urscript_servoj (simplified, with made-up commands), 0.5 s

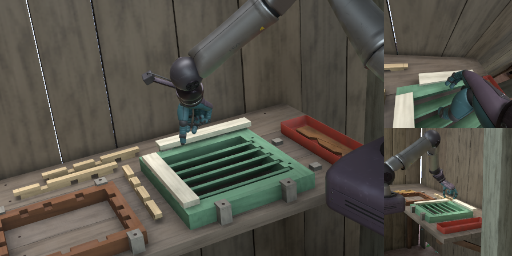R joints 5 55 41 87 94 -59 -51, 645 139 103, 13 13 -98, 63 -77 -2, 57, tips 14 11 124, 24 82 125, 6 83 125, -10 41 66, -21 39 59. Torso joints 698. Base. Camera -462 804 680, 78 -48 -40, -56 -82 -10
servoj([0.0844, 0.9589, 0.7076, 1.5198, 1.6385, -1.0303, -0.8895])
rq_move(104)
set_thumb([0.014, 0.011, 0.124])
set_index([0.024, 0.082, 0.125])
set_middle([0.006, 0.083, 0.125])
set_ring([-0.010, 0.041, 0.066])
set_little([-0.021, 0.039, 0.059])
set_torso([0.698])
set_base([0.000, 0.000, 0.0000])

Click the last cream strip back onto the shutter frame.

servoj([0.4374, 1.0124, 0.7924, 1.4786, 1.6323, -0.5380, -1.7191])
rq_move(103)
set_thumb([0.015, 0.011, 0.124])
set_middle([0.006, 0.082, 0.125])
set_ring([-0.010, 0.041, 0.065])
set_little([-0.021, 0.040, 0.059])
set_base([0.000, 0.000, -0.0002])
